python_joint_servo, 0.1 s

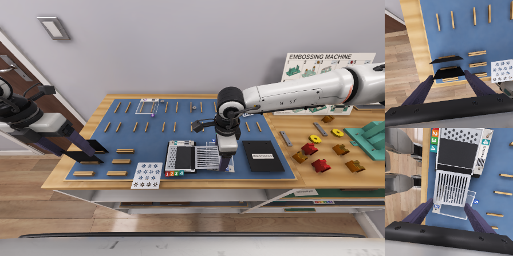R joints 98 28 -110 112 -89 76 -8, 388 -109 897, 0 -7 -100, 100 0 0, 99. L joints 93 84 -93 115 -90 90 32, 370 409 956, 0 0 -100, 0 -100 0, 99. Torso joints 388. Base. Head 0 50. Camera 147 0 1352, 64 0 -77, 0 -100 0
right.servo_j([1.718, 0.493, -1.926, 1.951, -1.560, 1.328, -0.136])
right.gripper.move(0.099)
left.servo_j([1.627, 1.462, -1.621, 2.008, -1.563, 1.576, 0.550])
left.gripper.move(0.099)
torso.move(0.388)
base.move(0.000, 0.000, 0.000)
head.move(-0.001, 0.874)

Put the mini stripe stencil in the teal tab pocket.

right.servo_j([1.715, 0.487, -1.926, 1.947, -1.561, 1.327, -0.135])
right.gripper.move(0.096)
left.servo_j([1.634, 1.461, -1.613, 2.008, -1.556, 1.589, 0.552])
left.gripper.move(0.094)
head.move(0.002, 0.873)
